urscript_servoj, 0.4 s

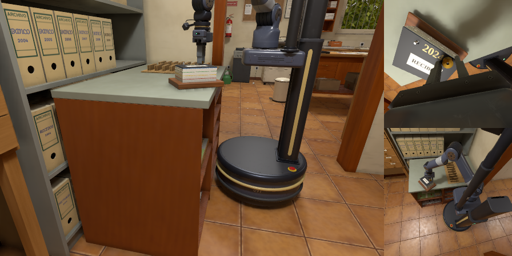R joints -59 51 78 0 51 61, 323 434 879, 0 0 -100, -3 -100 0, 35. Torso joints 533. Base. Camera 74 1410 968, 26 -89 -38, -96 -29 1
servoj([-1.0255, 0.8946, 1.3633, -0.0022, 0.8816, 1.0579])
rq_move(173)
set_torso([0.533])
set_base([0.000, 0.000, 0.0000])

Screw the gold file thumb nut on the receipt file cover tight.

servoj([-1.0247, 0.8948, 1.3637, -0.0011, 0.8804, 0.1154])
set_base([0.000, 0.000, 0.0003])
